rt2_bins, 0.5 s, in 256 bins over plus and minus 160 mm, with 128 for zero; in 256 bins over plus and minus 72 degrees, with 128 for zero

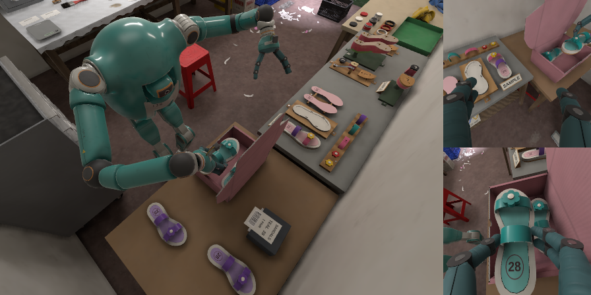R 548 -68 927, -4 63 -77, 99 -8 -12, 48, tips 0 -33 145, 12 30 146, -12 34 147. L 467 367 1024, 64 -41 -65, -58 -81 -5, 126, tips 0 75 145, 12 -74 147, -12 -74 147. Base. Camera 803 -327 1627, -34 38 -86, 73 68 1

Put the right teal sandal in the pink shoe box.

0 121 156 82 129 128 138 188 128 128 128 128 128 128 128 128 128 128 128 128 128 128 128 0 128 128 128 128 128 128 128 128 128 128 128 128
